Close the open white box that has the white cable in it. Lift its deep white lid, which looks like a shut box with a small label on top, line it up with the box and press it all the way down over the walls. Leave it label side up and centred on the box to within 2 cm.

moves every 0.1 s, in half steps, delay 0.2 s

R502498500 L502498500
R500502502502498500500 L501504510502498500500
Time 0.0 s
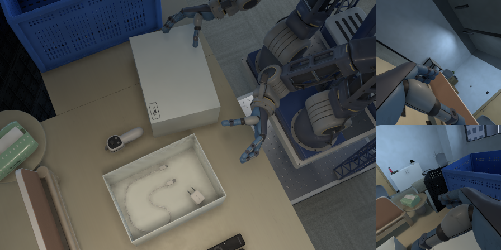C570 R498778415454538420415505552081t513490603i518589604m503590605r489590602e618742465 L533766335411489456456504590080t513510603i518411604m503411605r489410602e631733380

R494508503504494498500 L498512526504496500500
R487518505507488495500 L494522544508496501500
R481524506509482493500 L490532561512494501500
R477530508511478491500 L487540575516490501500
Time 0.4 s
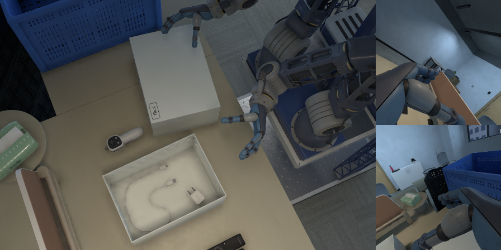C570 R497779416456540419413505549081t513490603i518589604m503590605r489590602e616742467 L532768339411490455454502589080t513510603i518411604m503411605r489410602e630733380

R475536510513476489500 L486546585518488502500
R473538510515474489500 L485548591518488500500
R473538510515474489500 L485548591520490500500
R473538510515474489500 L485550591520490502500
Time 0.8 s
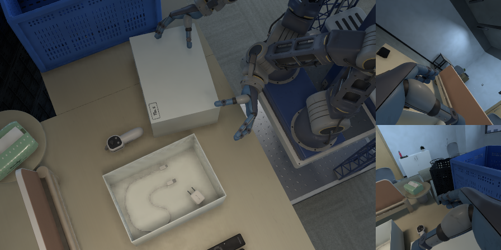C570 R493787418473550417407508535081t513490603i518589604m503590605r489590602e603745481 L530777355415495448448492585080t513510603i518411604m503411605r489410602e617731379

R473538508515476489500 L485550591518490502500
R471538507515476489500 L485550591518488502500
R471538507515474489500 L488548589518488502500
R473538508513474489500 L488548589518490502500
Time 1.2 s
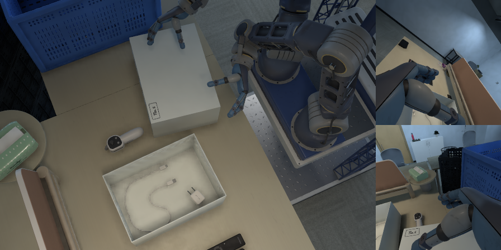C570 R487796419493560420402513518081t513490603i518589604m503590605r489590602e587752494 L526788374419503441442480579080t513510603i518411604m503411605r489410602e596733380

R473536508513474491500e425544527 L486548589520490502500
R473536508515476491500e426542521 L486550589520488502500e431538548
R473538506515476489500e429538511 L488550589518488500500e437542552
R473538506515474489500 L488550589518490502500e441546551
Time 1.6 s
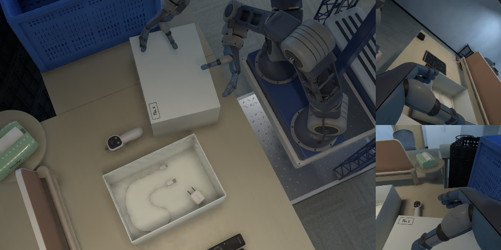C570 R481804421513567427402519500081t513490603i518589604m503590605r489590602e570761501 L524800394425511435436469570080t513510603i518411604m503411605r489410602e577739387

R473538506515474489500 L488550589518490502500e443550549
R473538506515474489500 L488548589520490502500
R475538506515474491500 L488548589520490502500
R475538506513474491500 L488548587518490502500
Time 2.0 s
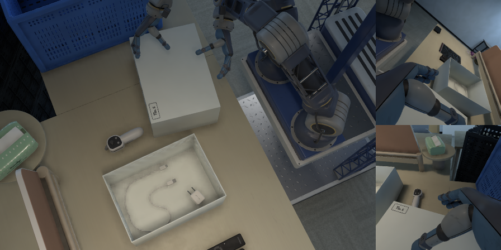C570 R476813423532573439405529484081t513490603i518589604m503590605r489590602e555769503 L521811413430519431430460559080t513510603i518411604m503411605r489410602e564749398

R475538506513476489500 L488550587518490500500
R475536506515476489500 L488546583518490500500e463564549
R502498500500500500500 L502498500500500500500e500500500
R514482497
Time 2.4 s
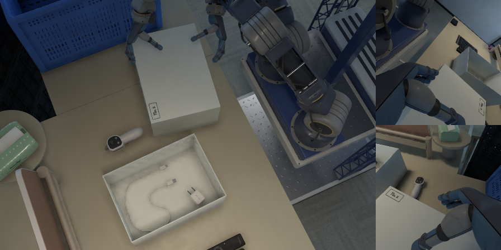C570 R470822425548575454412538470081t513490603i518589604m503590605r489590602e541776500 L518822432436529429426452547080t513510603i518411604m503411605r489410602e556761410

hold
hold
L502498498
hold
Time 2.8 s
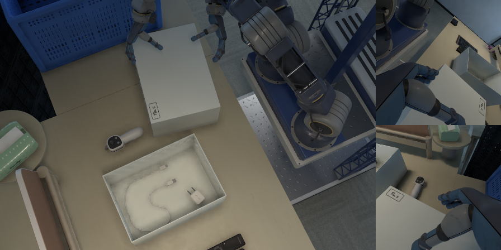C570 R471821425546575452411537472081t513490603i518589604m503590605r489590602e541776500 L518821430435528429426453549080t513510603i518411604m503411605r489410602e555761410

Re503486492
Re510466481
Re513454471
Re511454467
Re511456467
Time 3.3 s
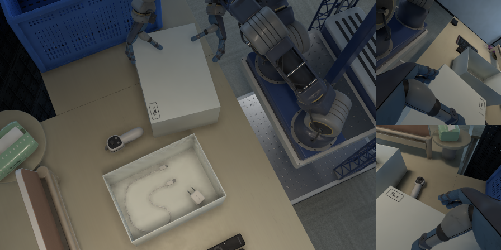C570 R471821425546575452411537472081t513490603i518589604m503590605r489590602e542772498 L518821430435528429427453549080t513510603i518411604m503411605r489410602e556761410

hold
hold
hold
hold
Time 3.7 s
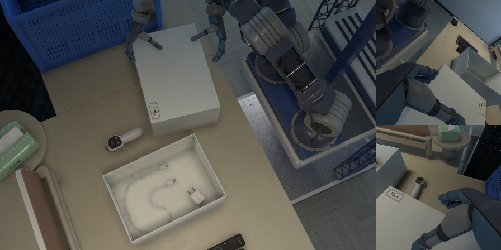C570 R471821425546575452411537472081t513490603i518589604m503590605r489590602e544764492 L519821429435528429427453549080t513510603i518411604m503411605r489410602e556761410

R494506495502498500500 L504518500502498500500e503502508
R486516495504494498500 L508538503504498500500e506506521
R482528494504492496500 L507552509506498501500e507512531
R482536494504490496500 L505560515506496501500e499522530
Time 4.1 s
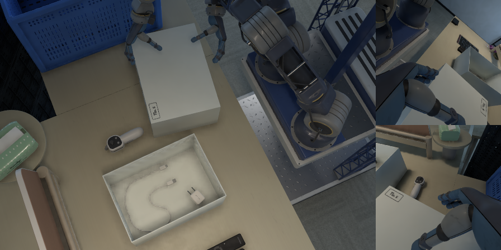C570 R470822424547575453412537471081t513490603i518589604m503590605r489590602e543765492 L519823430436528429426453548080t513510603i518411604m503411605r489410602e556762411

R484546497506490497500 L500562520508494501500e487532529
R488552497508488497500 L496560526510494501500e480540522
R494558497508488497500 L491556531510494501500e468548515
R498564500506488497500 L489554533510496501500e467552513
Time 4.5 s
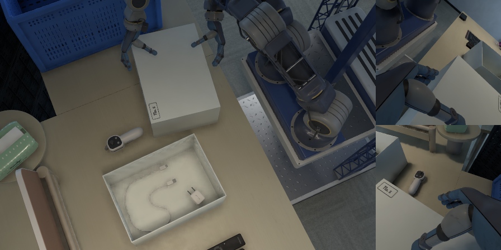C570 R466831424552575460415541467081t513490603i518589604m503590605r489590602e535770490 L519836433438532428425450543080t513510603i518411604m503411605r489410602e556766417

R504558502504492496500 L485544533e474550518
R510552503 L483536531502498500500
R516538503 L482524520
R518524504 L483514508
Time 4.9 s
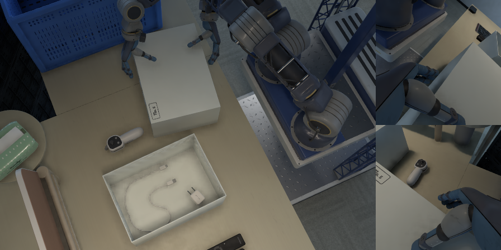C570 R466844424557575467419545462081t513490603i518589604m503590605r489590602e529776490 L516847440440535428424448538080t513510603i518411604m503411605r489410602e550777421

R518510504 L484506500
R518502504 L484502497
R518498504 L486498495
R518498504 L487498493
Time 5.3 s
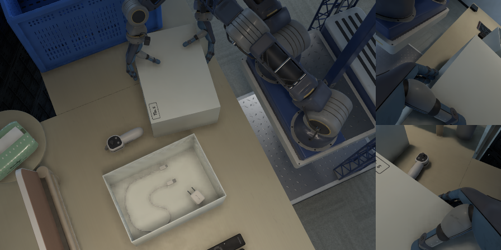C570 R469849425557575467419545462081t513489603i518589604m503590605r489590602e529778491 L512851442440535428424448538080t514511603i518411604m503410605r489410602e548782424

Lt498499500
R510496501m500496501r500497501 L494496495m500504501
R508488501i500496501m500494501r500495501 L496486496i500503501m499505501r500503501
R508476499i500495502m500493502r500495502 L496474496t498499500
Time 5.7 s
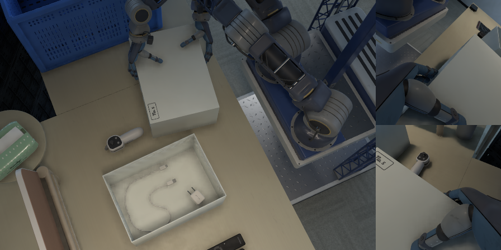C570 R471849426557576467419544462081t513489603i518592603m503594604r490594601e531777493 L510850442441536428423448537080t514511603i518409603m504407604r490408601e547783423

R508458499m500492502r500494502 L496458496t498500500m500507502r500504501
R508446499i500494502m500492502r500494502 L496446496t497500500i500504502m500508502
R508442501m500491501r500493502 L496440496i500505502r501505502
R508444499i499494502m500491501r500493502 L496442496m501509502
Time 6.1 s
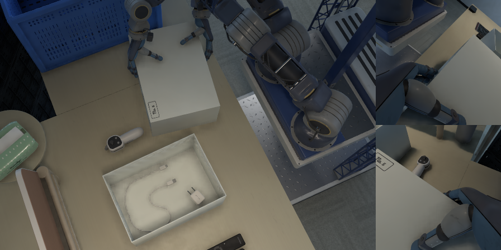C570 R471843426556576467419544462081t513489603i518592603m503594604r489593601e532774492 L510845442441536428423448537080t514511603i518408603m503406604r489408601e548781423

R508464499i499494502m500490501r500492502 L496462496i500505502m501510502r501506502e516478500
Ri500493502m500490502 Li500506502m501510502e510490503
Lm501511502
Ri500494502m500490502r500493502 Lt498498500i500506502r501506501
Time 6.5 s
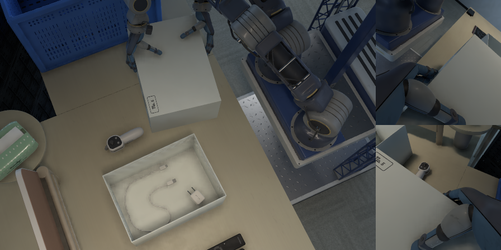C570 R471834426556576467418544462081t513489603i518590604m503592604r489592601e535770491 L511836442441536428423448537080t513511603i518409604m503407604r489408602e551775421

Rr500493502 Lm501511502
Rm500490502r500492502 Lm501512502
Rm500490502 Li500506502r501506502
Lt497497501
Rt500501500m500489501 Lt497496501i500507502m501513502
Rr500492502 Lt498495501
Lt498494501m501513502
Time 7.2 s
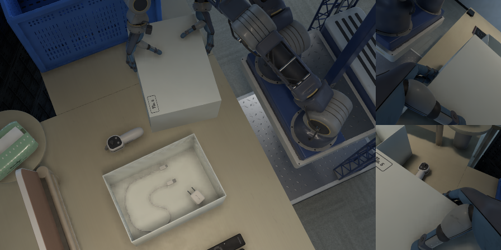C570 R470834426556576467418544462081t513489603i518589604m503591605r489591602e535770491 L511836442441536428423448537080t513512603i518410604m503408605r490410602e551775422

Ri500494501 Lm501514502
Rt499501500r501493503 Lt498494502r500506501
Lt497494501
Ri499494502m500489502 Lt497493502m500514502
Rt499502500i499492502r500492502 Lt498493501m500514502
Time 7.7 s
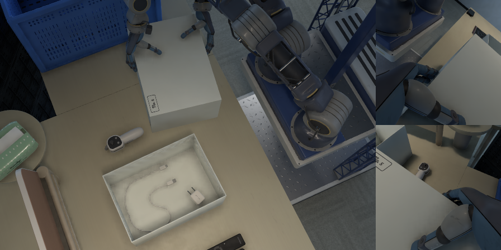C570 R470834426556576467418544462081t513489603i518589604m503590605r490590602e535770491 L511836442441536428423448537080t513510603i518411604m504409605r490410602e551775422

Rt500502501i499491503 Lt498493501m500515502
Rt500503501i499489503r500492501 Lm501515502
L493496493t498494501
Rt500504501i500489502 Lt498496501
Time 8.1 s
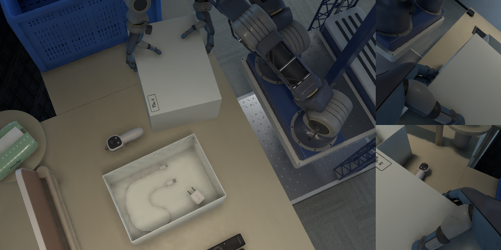C570 R470834426556576467418544462081t512490603i518588604m503590605r490590603e535770491 L511836442441536428423448537080t513508603i517411604m503409605r489410602e551775422

Rt500504501i500488502 Lt497498500i501508502m501516502r500505502
hold
Rt500504501i499488503m500490501r500494501 Li501509502
Rt500505501 Li500510503m501516502
Li500511503r501505501
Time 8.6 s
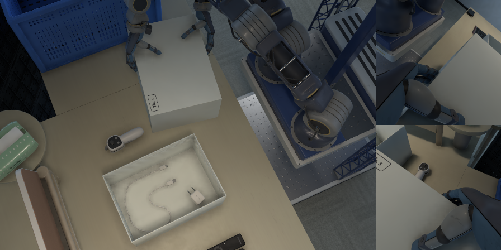C570 R470834426556576467418544462081t513491603i518587605m503589606r490589602e535770491 L511836442441536428423448537080t513508603i518411604m503409605r489410602e551775422

Rt500503500 Lt497497500i500512503
Rr500495501 Li500513503m501517502
Lm501516501
Rt499502500m500490500 Li500513503m501516501r500504501
Lr500503501
Lt496496501
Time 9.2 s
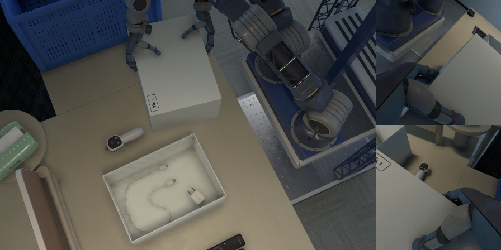C570 R470834426556576466418544462081t514492603i517587605m503590605r489590602e535770491 L511836442441537428423448537080t513509603i518413605m503410605r490411602e551775422

Rr501495502
Lr501502501
Rm500490501
Lt497496500r500501500
Rt499503501
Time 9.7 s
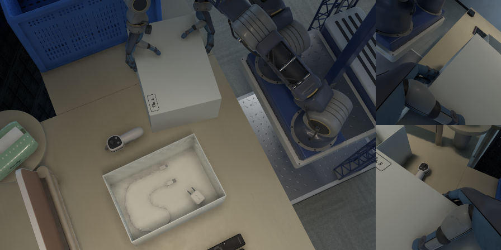C570 R470834426556576466418544463081t513492603i517588605m503590605r490590602e535770491 L511836442441537428423448537080t513509603i518413605m503411605r490411603e551775422

Lm501514501r500501500
Ri500487503m500490502 Lt497497500
Rt499502500r500495501
hold
Li499512502r500501500
hold
Lr501500500
Li500513503
Lm501513501
hold
Li500512502
Rm500490501 Lt498498500r499500500
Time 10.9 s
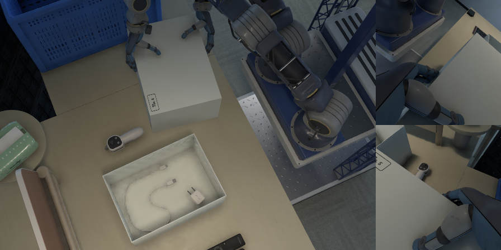C570 R470834426556576466418544463081t513492603i518588605m503590605r490590602e535770491 L511836442441537428423448537080t513508603i517413605m503411605r490410602e551775422

hold
Rt500502500 Li500513503
Li500514503
Li500513503
hold
Lm502513502
hold
hold
hold
hold
Lm501513501
hold
hold
hold
Lm500513501
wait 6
Rt499501500
Rm499489500 Lm501512502
Rr499495501
hold
Rm500490501
Ri499487502 Lt498498500
